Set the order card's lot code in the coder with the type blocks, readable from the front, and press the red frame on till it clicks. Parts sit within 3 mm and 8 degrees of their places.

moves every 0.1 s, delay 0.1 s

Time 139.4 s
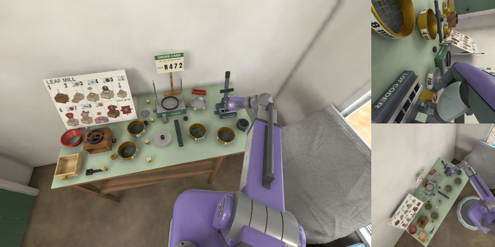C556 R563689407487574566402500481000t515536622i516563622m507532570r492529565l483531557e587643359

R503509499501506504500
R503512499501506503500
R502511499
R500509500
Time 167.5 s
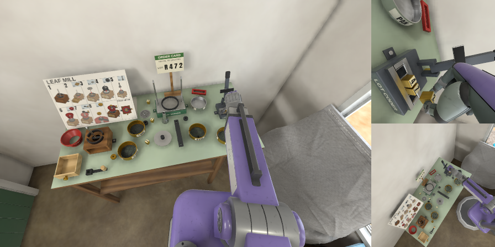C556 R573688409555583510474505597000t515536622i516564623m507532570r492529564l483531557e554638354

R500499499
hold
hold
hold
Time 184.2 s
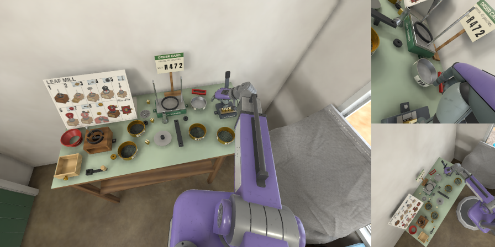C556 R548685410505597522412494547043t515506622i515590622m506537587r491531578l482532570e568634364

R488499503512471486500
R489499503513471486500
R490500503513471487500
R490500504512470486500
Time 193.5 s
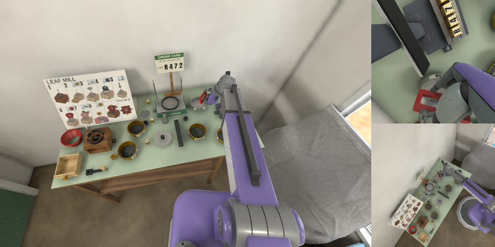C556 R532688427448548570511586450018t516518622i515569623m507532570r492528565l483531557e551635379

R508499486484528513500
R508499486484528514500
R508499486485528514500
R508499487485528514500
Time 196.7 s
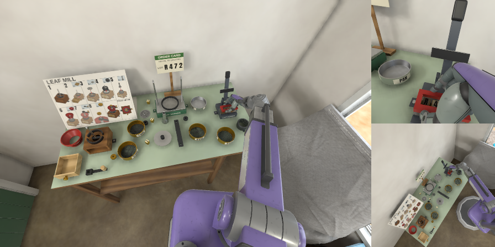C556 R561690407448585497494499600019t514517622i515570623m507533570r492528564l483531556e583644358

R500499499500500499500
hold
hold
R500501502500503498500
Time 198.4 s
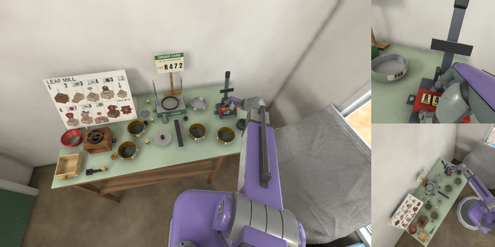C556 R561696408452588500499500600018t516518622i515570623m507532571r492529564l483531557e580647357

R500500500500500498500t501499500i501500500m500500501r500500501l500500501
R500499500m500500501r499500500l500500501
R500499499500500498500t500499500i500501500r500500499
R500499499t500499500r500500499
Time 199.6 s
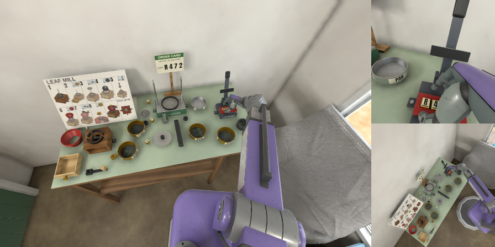C556 R561692408453588500499500600026t516515622i516579623m506534581r492529572l482531565e580643357

Rm500501503r500501503l500502504
Rm500501502r500501503
R502500500500499500500t500501500i500498500m500501502l500500503
R512500501501495497500t500504500i500494500
R520499502501490493500t500508500i500491500
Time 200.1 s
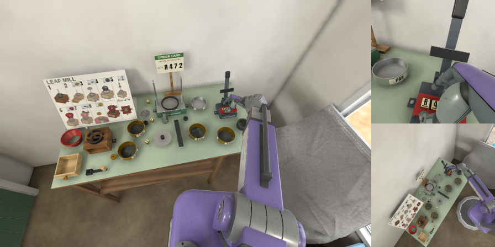C556 R561692408452588499499500600027t515516622i516579623m506536586r491531578l482532570e580643357

R516498502501490488500t500510500i500495500
R505499501502491485500t500508500i499497500
R498500499502493484500t500502500i499497500
R497500499502495486500t500502500i500496500
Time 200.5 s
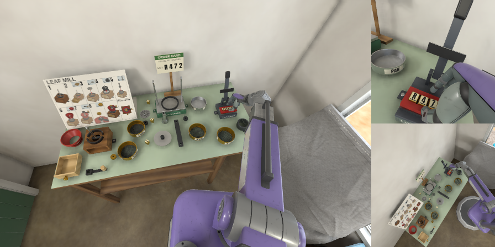C556 R566692408466594496486500599013t515525622i515571623m506536587r491531578l482532571e582641360

R498502499502496490500t500504499i501495499m500500499r500500499l501500500
R499504500501497494500t499500500i500499500m500501500
R500506499t500502500i500497500m499500500
R501507500t500507498i501491498m500499498r500499497l501500498
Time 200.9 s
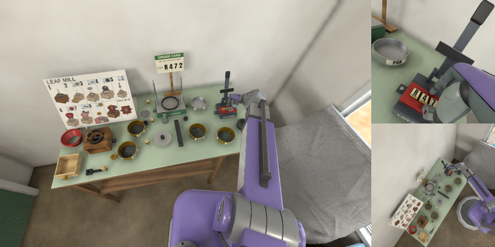C556 R566693408481598496480500598008t516528621i516566623m506536586r491531578l482532570e578639360

R501511500t501514496i503484496m500498496r500499496l501499496
R500514501t499497502i500504501m500500501r500500501l500501501
R499516501t498497502i499507501r500501502
R499519501t498502500i499501500m500500501r499500500l500501501
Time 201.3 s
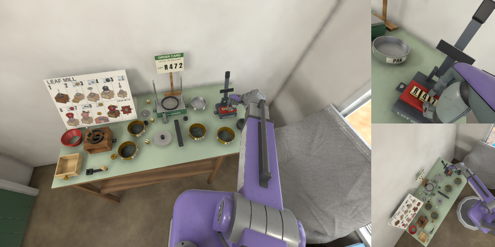C557 R573692406481598496481500598001t517532620i517561622m506535584r492531576l482531568e584638358

Rm500499497r500499496l501499498
R499519501500500500500m501498496l501499497
R501502502t499502501m501499496r500499496l501499497
Rm500499496r500499496
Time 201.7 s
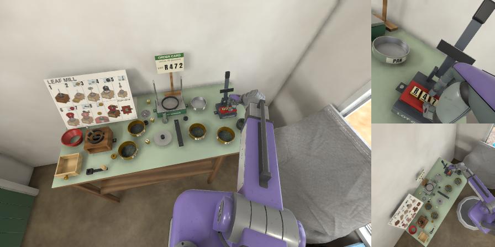C557 R573692407481598497481499598002t517531619i516561622m506535583r492530575l482531567e584639359

Rl501500498
Rt499503500i500499500r500500497
Rm500500499
R500501500
Rt499503500
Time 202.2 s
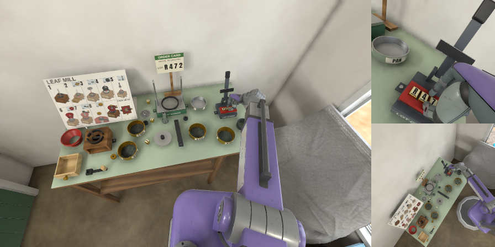C556 R567693409482598496480500598000t517532620i516562622m506534579r492530572l483531564e578640361

R500499500i500498500
R500491500t500501500i500499500r500500499
R500480500t500499500i500501500r500500501l500500501
R500471495500501503500t500496500i500503500m500500501
R500469489499503507500t499491501i499509501m500501504r500501503l500501502
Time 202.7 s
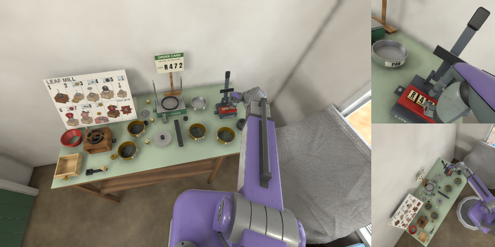C556 R566688409481598496480500598000t516533621i516561622m506534579r492530572l482531564e578637360

R501464482498505512500t499488501i499513501m500502506r500501503l500500504
R500458478497507517500t499487501i499515500m500502505r499501503l500500504
R500454476498507519500t500487501i500514500r499501503l500501504
R500455476498507519500t500488500i500513499m500501502
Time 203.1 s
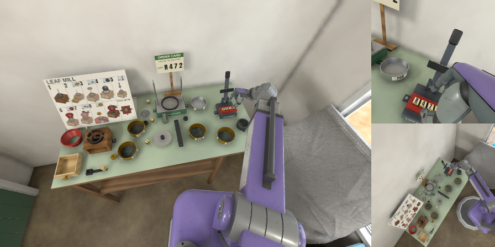C556 R566673401464593496488500599022t515519622i515577623m506536585r491531576l482531568e581627354

R500461479499505514500t500488500i500512499l500501502
R499469484499503509500i500507499
R499481490
hold
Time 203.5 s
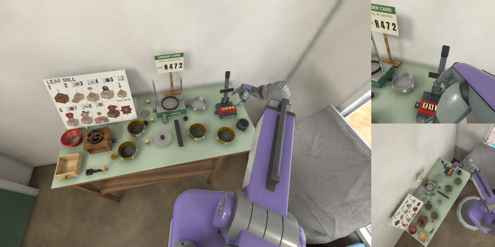C556 R565658394449586497494500600042t515506622i515590622m506537587r491532578l482532570e585618345

R500498499
hold
hold
hold
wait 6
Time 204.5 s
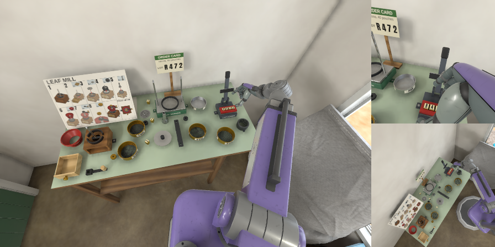C556 R565657394448586497494500600043t515505622i515590622m506537587r491532578l482532570e585616345

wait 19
R507508503506496494500
R513516507513492487500
R517521510519488482500
R517521509522486481500
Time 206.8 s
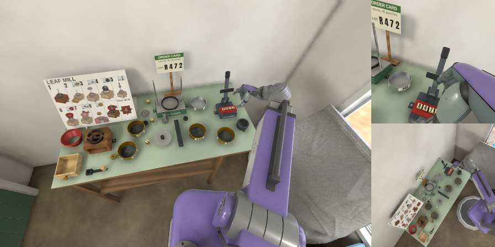C556 R568662396458591504486490598043t515505622i515590622m506537587r491532578l482532570e586619345

R517521508524486481500
R516520507526486481500
R516520506527486482500
R517521506527485484500
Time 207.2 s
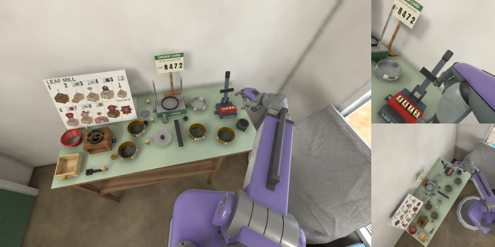C556 R575670400479593529461465585043t515505622i515590622m506537587r491532578l482532570e588628342

R518522507527486486500
R519524508528486487500
R519523508525488490500
R517521507520490492500
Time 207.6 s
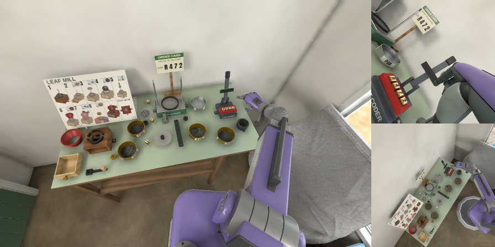C556 R583679405487579559439446558043t515505622i515590622m506537587r491532578l482532570e596644340

R511513505512494495500
hold
R500500500501499500500
R500499499
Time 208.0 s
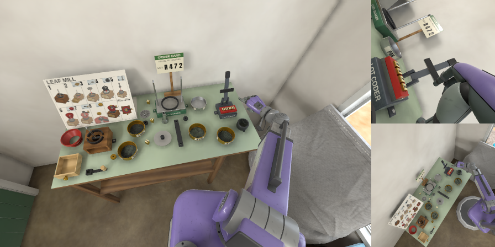C556 R587683407487571570432442546043t515505622i515590622m506537587r491532578l482532570e602654341

R500499499
hold
hold
hold
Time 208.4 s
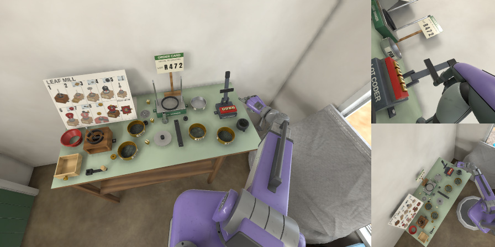C556 R587683407486570570432442545043t515505622i515590622m506537587r491532578l481532570e602654342

hold
hold
hold
hold
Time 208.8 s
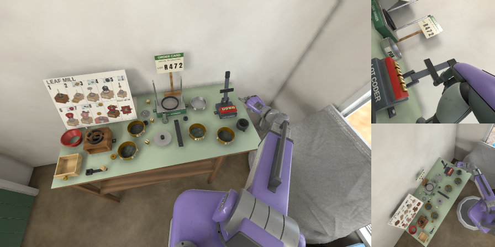C556 R587683407486570570432442545043t515505622i515590622m506537587r491532578l482532570e602654342

done
